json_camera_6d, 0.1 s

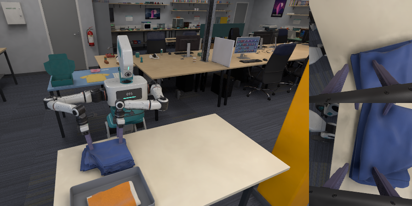R -431 283 1227, 16 92 37, 38 28 -88, 76. L -249 254 1291, -6 96 29, 35 29 -89, 77. Base. Camera 1635, 1 -89 -46
{"right": {"position": [-0.431, 0.283, 1.227], "rotation": [0.909, -0.284, 0.305, 0.383, 0.283, -0.879], "gripper": 0.076}, "left": {"position": [-0.249, 0.254, 1.291], "rotation": [0.935, -0.047, 0.351, 0.349, 0.293, -0.890], "gripper": 0.077}, "base": [0.000, 0.000, 0.000]}

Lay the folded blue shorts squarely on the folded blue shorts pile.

{"right": {"position": [-0.432, 0.279, 1.229], "rotation": [0.911, -0.283, 0.301, 0.385, 0.313, -0.868], "gripper": 0.080}, "left": {"position": [-0.250, 0.250, 1.292], "rotation": [0.934, -0.047, 0.354, 0.350, 0.322, -0.880], "gripper": 0.080}, "base": [0.000, 0.000, 0.000]}
